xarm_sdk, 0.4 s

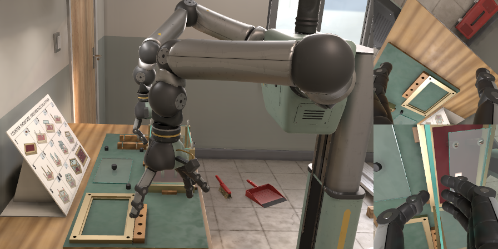R 498 -164 150, -11 0 -99, -99 3 11, 17, tips 0 -18 145, 23 16 146, 0 16 146, -23 16 146. L 457 386 218, 0 -1 -100, 82 57 0, 126, tips 0 73 146, 23 -102 129, 0 -74 147, -23 -101 130. Base. Camera 476 1161 656, -7 -95 -32, -100 6 5
right.set_servo_cartesian([498.3, -164.2, 149.8, 173.9, -0.3, -91.6])
right.set_gripper_position(113)
right.move_thumb(0.0, -18.5, 144.9)
right.move_index(23.0, 16.3, 146.3)
right.move_middle(0.0, 16.0, 146.4)
right.move_ring(-23.0, 16.2, 146.4)
left.set_servo_cartesian([457.3, 385.7, 218.3, -179.9, 0.4, 124.7])
left.set_gripper_position(850)
left.move_thumb(0.0, 72.6, 146.0)
left.move_index(23.0, -102.3, 129.1)
left.move_middle(0.0, -73.8, 146.5)
left.move_ring(-23.0, -101.2, 130.5)
base.move(0.0, 0.0, 0.0)

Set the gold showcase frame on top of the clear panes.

right.set_servo_cartesian([498.9, -164.1, 169.8, 173.9, -0.3, -91.6])
right.set_gripper_position(118)
right.move_thumb(0.0, -19.2, 144.6)
right.move_index(23.0, 16.4, 146.3)
right.move_middle(0.0, 16.2, 146.3)
right.move_ring(-23.0, 16.6, 146.4)
left.set_servo_cartesian([457.3, 385.8, 218.2, -179.9, 0.4, 124.7])
left.move_thumb(0.0, 75.6, 145.0)
left.move_index(23.0, -102.0, 129.3)
left.move_middle(0.0, -73.6, 146.3)
left.move_ring(-23.0, -103.6, 129.0)
base.move(0.0, 0.1, 0.0)
